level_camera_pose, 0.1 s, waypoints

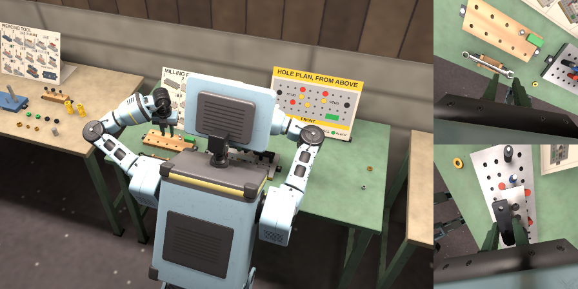R 60 1338 1244, 1 100 0, 33 0 94, 28. L -268 1299 1293, 0 100 0, 99 0 -11, 30. Base. Camera 1468, -3 73 68, 100 4 0
R515834561501600500533500594028 L433825573500600500599500489030 B500500500

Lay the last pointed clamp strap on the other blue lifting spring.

R504833569501600500533500594000 L433825573500600500600500490030
